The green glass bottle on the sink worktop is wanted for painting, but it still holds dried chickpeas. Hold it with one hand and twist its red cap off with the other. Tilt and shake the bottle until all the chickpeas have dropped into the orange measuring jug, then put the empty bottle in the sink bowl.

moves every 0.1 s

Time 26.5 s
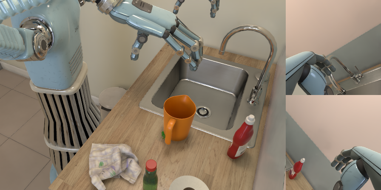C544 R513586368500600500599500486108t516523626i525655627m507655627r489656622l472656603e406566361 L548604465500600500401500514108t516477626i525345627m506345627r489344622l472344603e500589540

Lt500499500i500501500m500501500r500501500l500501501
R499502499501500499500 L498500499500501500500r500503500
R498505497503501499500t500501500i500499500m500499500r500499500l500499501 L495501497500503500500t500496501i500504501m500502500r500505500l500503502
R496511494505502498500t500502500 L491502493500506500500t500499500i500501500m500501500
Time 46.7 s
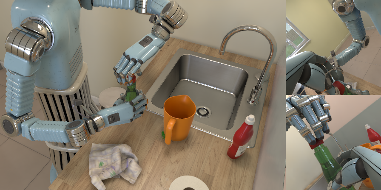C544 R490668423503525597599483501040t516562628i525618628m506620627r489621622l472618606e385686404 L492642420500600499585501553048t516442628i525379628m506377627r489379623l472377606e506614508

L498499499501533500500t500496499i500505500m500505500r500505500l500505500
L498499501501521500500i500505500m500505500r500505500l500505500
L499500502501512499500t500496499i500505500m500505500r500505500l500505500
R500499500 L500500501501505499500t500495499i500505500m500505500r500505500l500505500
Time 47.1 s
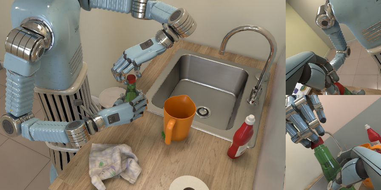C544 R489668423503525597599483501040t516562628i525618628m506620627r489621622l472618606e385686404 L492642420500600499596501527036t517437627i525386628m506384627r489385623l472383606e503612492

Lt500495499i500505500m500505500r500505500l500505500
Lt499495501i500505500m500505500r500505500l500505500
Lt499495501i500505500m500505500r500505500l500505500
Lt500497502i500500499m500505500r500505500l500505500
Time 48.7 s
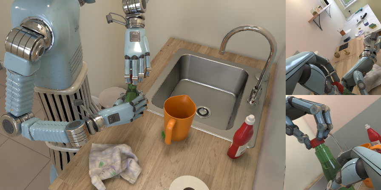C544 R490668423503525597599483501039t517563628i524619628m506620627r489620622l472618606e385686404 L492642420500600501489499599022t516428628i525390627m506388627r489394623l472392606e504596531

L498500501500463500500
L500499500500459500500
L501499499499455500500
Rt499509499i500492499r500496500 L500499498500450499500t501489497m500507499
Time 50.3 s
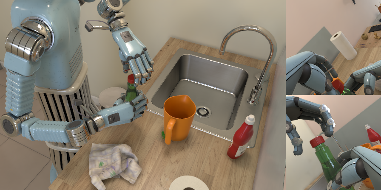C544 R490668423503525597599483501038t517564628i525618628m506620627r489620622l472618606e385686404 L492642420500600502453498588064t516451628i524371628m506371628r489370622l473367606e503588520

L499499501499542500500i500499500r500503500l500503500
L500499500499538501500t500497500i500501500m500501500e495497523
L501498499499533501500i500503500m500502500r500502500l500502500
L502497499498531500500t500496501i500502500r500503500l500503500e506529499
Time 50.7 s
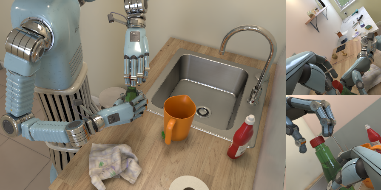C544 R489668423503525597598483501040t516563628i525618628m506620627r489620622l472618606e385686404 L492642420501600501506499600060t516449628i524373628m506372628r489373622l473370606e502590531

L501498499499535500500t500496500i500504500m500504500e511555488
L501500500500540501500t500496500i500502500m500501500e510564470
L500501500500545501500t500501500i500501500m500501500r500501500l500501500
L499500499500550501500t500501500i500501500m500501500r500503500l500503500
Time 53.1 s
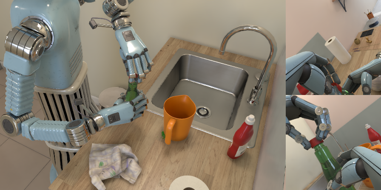C544 R490668423503526597599484502040t517563628i524619628m506620627r489620622l472618606e385686404 L492641420500600501449499586020t516428628i525396627m507387627r489396623l472394606e504592525

L500498499499453500500t501487496
L500498499500453499500t501486496
L500498500501461499500
Rt497509499 L500498501501473500500e486485459
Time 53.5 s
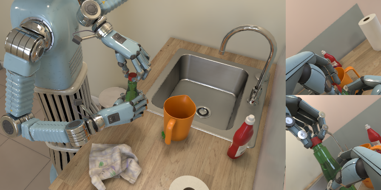C544 R490668423503526597599483501040t517563628i525619628m506620627r489620622l472618606e385686404 L492641419500600500409500541019t516428628i525396627m507387627r489396623l472394606e501586499

L500497502501483500500e487481476
L500497502501488500500e489483484
L500498501500493500500
hold
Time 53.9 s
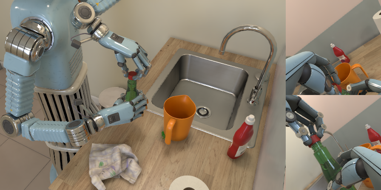C544 R490668423503526597599483502038t516564628i524619628m506620627r489620622l472618606e385686404 L492640419500600500403500526019t516428628i525396627m507387627r489396623l472394606e497580491

hold
hold
hold
L500495500501500500500e497493500
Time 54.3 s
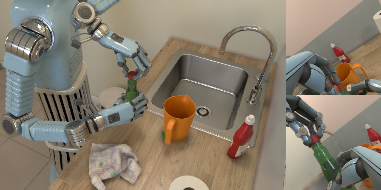C544 R490668423503526597599483501038t516564628i524619628m506620627r489620622l472618606e385686404 L492640420500600500403500526019t516427628i525396627m507387627r489396623l472394606e497580491

L500489502501499500500e494484502
L497485509500498500500m499508499r500503499e492477507
L493486518500496500500e490472511
R501497497498500499500 L490498530500494500500e492477512
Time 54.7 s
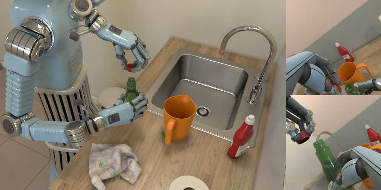C544 R490668423503525597599483501038t514564628i525618628m506620627r489621622l472618606e385686404 L491635423500600500403500522019t516427628i525397627m506387627r489398622l472394606e493571494

R503494491496500499500t501508498 L488514537500493500500e493484509
R507491483493500499500 L492533526500493500500e495495494
R510488477490500498500 L498547510501493500500e501514478
R514485470486500497500 L501553499501494501500e505529471
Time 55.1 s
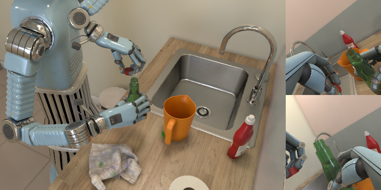C544 R493665414504537593598481504040t515562628i525618628m506620627r489621622l472618606e389685396 L488650434500600500401500511018t516427628i525397627m506387627r489398622l472394606e492569491

R518483467484500497500 L502554495501494501500e505535470
R521482469483501497500 L502553496500494500500e503537471
R522483472482501496500 L501553496500495500500e501540473
R524485474482500496500 L501553496500495500500e501541478
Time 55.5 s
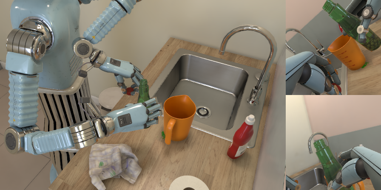C544 R503658400507560580597477509040t515562628i525618628m506620627r489621622l472618606e400679380 L489674432500600500400500502018t516427628i525397627m506387627r489398622l472394606e493586479

R526487477482501496500e517493482 L502553496500495500500e501546482
R528489481482501496500e527482476 L502550496500495500500
R529489485482500497500e528479476 L501545497499496500500t502486495i498508498r500501500
R531491488482500497500 L500537498499497500500e498535494
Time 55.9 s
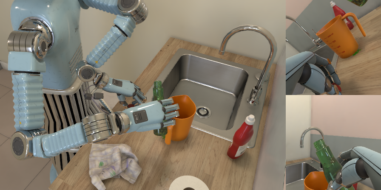C544 R515655391510578561596476515040t515562628i525618628m506620627r489621623l472618606e412671369 L490695430500600500400500495018t517426628i525397627m506387627r489398622l472394606e493604472

R533493492482501496500 L500527499500497500500e501534501
R534495496482501496500 L500518501e502529505
R533496499483501497500 L500511501t500489496i499507498e502518505
R529497500485501497500 L499506501t500490497i499506499m501507498e501512504
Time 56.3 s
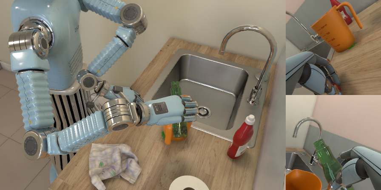C544 R530654388514591539595477521040t515562628i525618628m506620627r489621623l472618606e425663364 L490702430500600501400500493018t517426628i525397627m506387627r489398622l472394606e493616473

R524499500488500497500 L499503501t500494498i499504499m500505499r500500501e501510504
R517499501491500497500 Lt500497500i500501500m500502500r500500501
R510500502495501498500 Lt500500499i500499500m499499500r500499500l500499500
R504499501498501499500 Lt500504499i500496500m500496500r500497500l500496500
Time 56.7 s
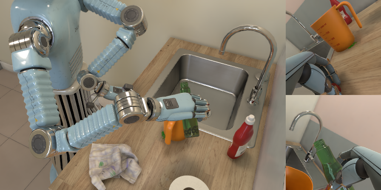C544 R537654387517594529594476523040t515562628i525618628m506620627r489621623l472618606e432660363 L489703430500600501400500493021t517428628i525396627m506386627r488397622l472394606e493618474

R501499501499500500500 Lt500508499i500495500m500495500r500495500l500494500
Lt500512499i500484500m500489500r500481500l501487499
Lt500509501i500481500m500491500r500480500l501488499
Lt500507501i499487500m501495500l500490500
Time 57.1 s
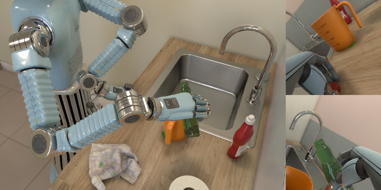C544 R537654387516595528594477523040t515562628i525618628m506620627r489621623l472618606e432660363 L489703430500600500400500493045t516440629i525381627m506376627r488380623l473381606e493618474

L500500500t500502499i500498500m501503500r500498500
Li500503500
Lt500500499r500503500l500499500
Rt501510499i500493498r501496499
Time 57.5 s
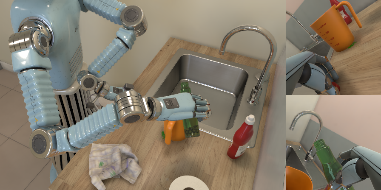C544 R537654387516595528594477523040t515562628i525618628m506620627r489621623l472618606e432660363 L490703430500600500400500493047t516442628i525379627m507379627r488378622l472376606e493618474

Lm500501500
R499499501
hold
hold
hold
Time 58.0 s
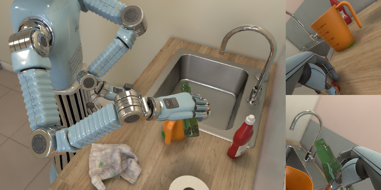C544 R537654387517595528594477523040t516563628i525618627m506620627r489621622l472618606e432660363 L490703430500600500400500493047t516443628i525379627m507379627r488379622l472376606e493618474

R502500501498499499500 L500495501t500506500i500495500m500494500r500494500l500494500e502501503
R504502500495498499500 L500489501e503500505
R507504499491497498500 L500481501t500504500i500496500
R508506498487496497500 L500475502
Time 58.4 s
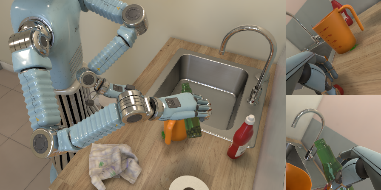C544 R538655387517596524594477527040t516563628i525618627m506620627r489621622l472618606e433659363 L490699430500600500400500493056t516447628i525375627m507374627r488374622l472371606e495617476

R509508497484495496500 L500471513500497500500
R509507498481495494500 L501470524500494500500e509481514
R508506499480494493500 L503476536500491500500e509477516
R506505500479493492500 L504483545500489499500e507473515
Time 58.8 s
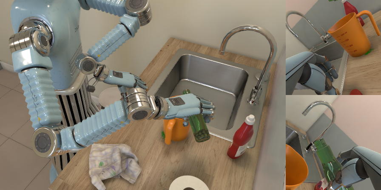C544 R543659385524597497589479541040t516563628i525618627m506620627r489621622l472618606e435658362 L490686439500600500401500485057t516447628i525374627m507374627r488373622l472371606e498609481

R506503501479493492500 L504487549500488500500e507476519
R505501503480494491500 L503487548501488500500e506472518
R505499504480494490500 L503487547501489500500e500465513
R504499505480493490500 L503488544501489500500e503471519
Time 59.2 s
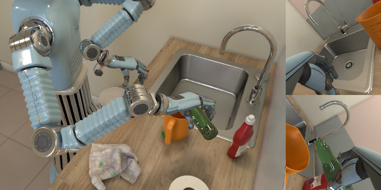C544 R547659384539588471581483556040t517563628i525619627m506620627r489621622l472618606e434657362 L492681460500600499405500469057t516447628i525374627m507374627r488373622l472371606e500596489

R503498506480493490500 L503490538501490500500e506490524
R502499509481493490500 L503492532501492500500e509505528
R501498510482493489500 L501495523501494500500e509510524
R500499510482492489500 L500497514e505509515
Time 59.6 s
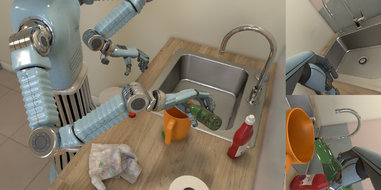C544 R549658387555569453572489568040t517563628i525619627m506620627r489621622l472618606e432658361 L493677473500600499409500458057t516447628i525374627m507374627r488373622l472371606e504595500

R499501511482492488500 L500498506501498500500e502506507
R498500512482493487500
R496501514483493488500
R496498513484493488500
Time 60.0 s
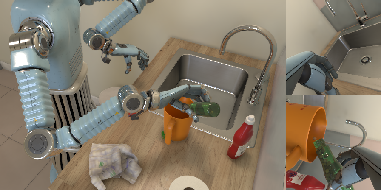C544 R549657391572542444563496578040t517563628i525619627m506620627r489621622l472618606e428660362 L493676475500600500410500457057t516447628i525374627m507374627r488373622l472371606e504597502

R495499512486494490500
R495499510489495491500
R496499507493496494500
R497499505495498496500
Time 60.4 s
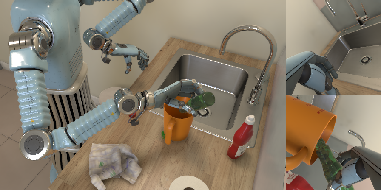C544 R547656396580523445556502583040t517563628i525619627m506620627r489621622l472618606e424662362 L493676475500600500410500457057t516447628i525374627m507374627r488373622l472371606e504597502

hold
hold
hold
hold
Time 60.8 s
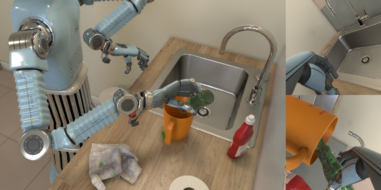C544 R547656396581520445556503583040t517563628i525619627m506620627r489621622l472618606e424662362 L493676475500600500410500457057t516447628i525374627m507374627r488373622l472371606e504597502

hold
hold
R504439495e521469483
R506401493e534446474
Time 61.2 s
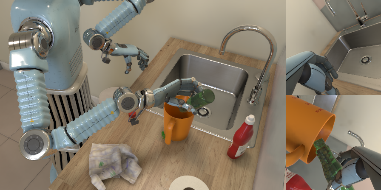C544 R548647395581520444556503583040t517563628i525619627m506620627r489621622l472618606e427658360 L493676475500600500410500457057t516447628i525374627m507374627r488373622l472371606e504597502

R499486502t500510498i499492499m500494499r499497500e504492497
R493583509e470546523
R498522501e491515506
R504423493t500513498i499489499m500491499r500497500l500499500e526458479
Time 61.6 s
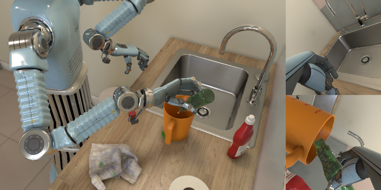C544 R548649395581520444556503583040t517563627i525619628m507621627r488621623l472618606e426659360 L493677475500600500410500457057t516447628i525374627m507374627r488373622l472371606e504597502

R500478500e507488493
R493577509e472542522
R498522501e491513506
R504420493e527454479
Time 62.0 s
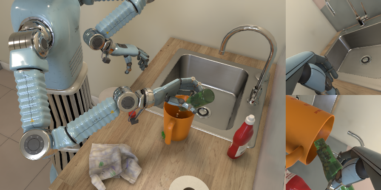C544 R547649395581520444556503583039t517564627i525619628m507621627r488621623l472617606e426659360 L493676475500600500410500457057t516447628i525374627m507374627r488373622l472371606e504597502

R500458501e513477488
R492553511e479532515
R492566508500500500500e475541519
R495526503
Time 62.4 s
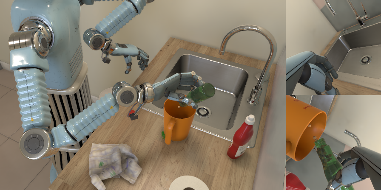C544 R547649397581521445556503583039t517564627i525619628m506621627r488621623l472617606e425660361 L493677475500600500410500457057t516447628i525374627m507374627r488373622l472371606e504597502

hold
hold
hold
hold
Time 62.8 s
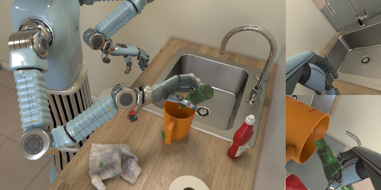C544 R546651397581520445556503583039t517564627i525619628m506621627r488621623l472617606e425661361 L493676475500600500410500457057t516447628i525374627m507374627r488373622l472371606e504597502

R500499500
hold
hold
hold
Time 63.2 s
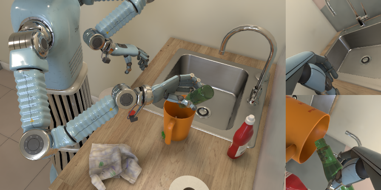C544 R546651397581520445556503583039t517564627i525619628m506621627r488621623l472617606e425661361 L493676475500600500410500457057t516447628i525374627m507374627r488373622l472371606e504597502

hold
hold
hold
hold
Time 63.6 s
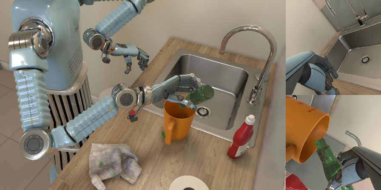C544 R546651397581520445556503583039t517564627i525619628m506621627r488621623l472617606e425661361 L493676475500600500410500457057t516447628i525374627m507374627r488373622l472371606e504597502

hold
R505448494498499500500
R507416491497498500500
R501497500e501495498
